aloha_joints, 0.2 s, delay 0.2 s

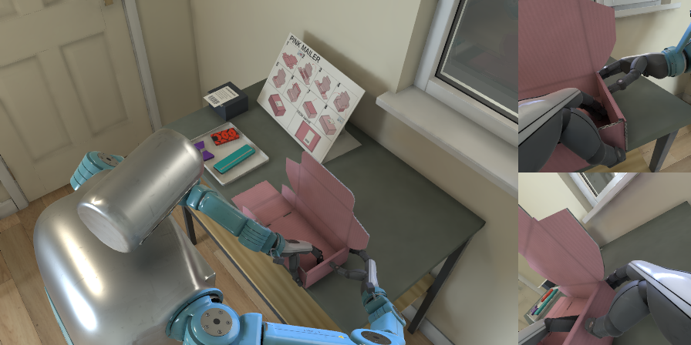R joints 82 42 -124 70 -142 -44 -54, 535 -142 61, -24 95 -21, 97 22 -14, 68, tips 16 14 124, 21 96 126, 5 97 126. L joints 52 11 -79 101 9 -67 100, 449 -112 23, 1 -53 -85, -100 -3 1, 65, tips 16 -11 125, 21 -91 125, 6 -90 125. Torso joints 284. Base. Camera -59 -552 1173, 41 54 -74, 79 -61 0
[0.901, 0.200, -1.377, 1.759, 0.151, -1.162, 1.744, 0.67, 0.016, -0.011, 0.125, 0.021, -0.091, 0.125, 0.006, -0.090, 0.125, 1.437, 0.733, -2.171, 1.217, -2.478, -0.769, -0.950, 0.70, 0.016, 0.014, 0.124, 0.021, 0.096, 0.126, 0.005, 0.097, 0.126, 0.284, 0.000, 0.000, 0.000]

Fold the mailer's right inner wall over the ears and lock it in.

[0.901, 0.195, -1.378, 1.742, 0.170, -1.148, 1.736, 0.63, 0.016, -0.011, 0.125, 0.026, -0.082, 0.127, 0.001, -0.091, 0.127, 1.440, 0.734, -2.180, 1.183, -2.486, -0.798, -0.927, 0.64, 0.017, 0.019, 0.124, 0.021, 0.096, 0.126, 0.005, 0.097, 0.126, 0.284, 0.000, 0.000, 0.000]
